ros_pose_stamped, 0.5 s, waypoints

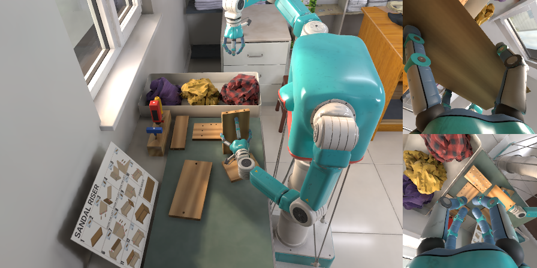R 363 -296 419, -1 0 -100, -5 100 0, 18, tips 0 -16 123, 15 0 123, 0 16 123, -16 0 123. L 329 -64 136, 30 -95 -1, 95 30 0, 113, tips 0 63 124, 93 0 111, 0 -63 125, -93 0 111. Base. Camera 236 957 1090, 18 -71 -68, -98 -18 -7
right_pose: {position: {x: 0.3630, y: -0.2965, z: 0.4190}, orientation: {x: 0.027, y: -1.000, z: 0.002, w: 0.004}}
right_gripper: {position: 0.0179}
right_thumb: {thumb_x: 0.0000, thumb_y: -0.0158, thumb_z: 0.1232}
right_index: {index_x: 0.0154, index_y: 0.0000, index_z: 0.1229}
right_middle: {middle_x: 0.0000, middle_y: 0.0155, middle_z: 0.1227}
right_ring: {ring_x: -0.0156, ring_y: 0.0000, ring_z: 0.1228}
left_pose: {position: {x: 0.3292, y: -0.0640, z: 0.1358}, orientation: {x: 0.421, y: 0.572, z: -0.417, w: 0.568}}
left_gripper: {position: 0.1130}
left_thumb: {thumb_x: 0.0000, thumb_y: 0.0631, thumb_z: 0.1243}
left_index: {index_x: 0.0931, index_y: 0.0000, index_z: 0.1113}
left_middle: {middle_x: 0.0000, middle_y: -0.0632, middle_z: 0.1252}
left_ring: {ring_x: -0.0931, ring_y: 0.0000, ring_z: 0.1113}
base: {forward: 0.0000, left: 0.0000, turn_left: 0.000}

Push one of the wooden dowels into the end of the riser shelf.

right_pose: {position: {x: 0.3419, y: -0.2614, z: 0.2364}, orientation: {x: 0.245, y: -0.969, z: 0.006, w: 0.003}}
right_gripper: {position: 0.0178}
right_thumb: {thumb_x: 0.0000, thumb_y: -0.0160, thumb_z: 0.1228}
right_index: {index_x: 0.0157, index_y: 0.0000, index_z: 0.1230}
right_middle: {middle_x: 0.0000, middle_y: 0.0158, middle_z: 0.1226}
right_ring: {ring_x: -0.0159, ring_y: 0.0000, ring_z: 0.1229}
left_pose: {position: {x: 0.3290, y: -0.0639, z: 0.1318}, orientation: {x: 0.421, y: 0.574, z: -0.417, w: 0.564}}
left_gripper: {position: 0.0981}
left_thumb: {thumb_x: 0.0000, thumb_y: 0.0212, thumb_z: 0.1209}
left_index: {index_x: 0.0881, index_y: 0.0000, index_z: 0.1152}
left_middle: {middle_x: 0.0000, middle_y: -0.0030, middle_z: 0.1135}
left_ring: {ring_x: -0.0887, ring_y: 0.0000, ring_z: 0.1144}
